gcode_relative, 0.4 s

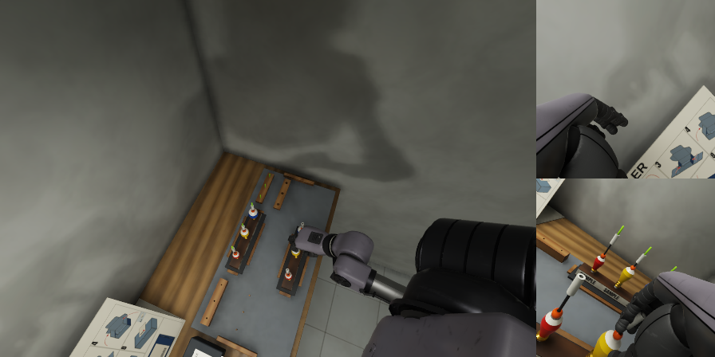R 224 -277 165, 9 1 -100, 98 17 9, 24, tips 16 27 124, 22 62 125, 5 72 127, -11 40 66, -27 38 60. L 449 340 395, 0 0 -100, -100 0 0, 96, tips 15 12 123, 26 -105 124, 5 -106 125, -16 -106 122, -40 -102 103. Base. Head -54 60. Camera 199 -54 987, 29 -40 -87, -81 -58 0

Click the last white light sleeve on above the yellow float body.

T1 G91 G1 X-7.6 Y-0.8 Z-0.1 A0.0 B0.0 C0.0 S25.9
T1 M100 (index) 0.7 4.1 0.5
T1 M100 (middle) 0.0 -5.2 -2.3
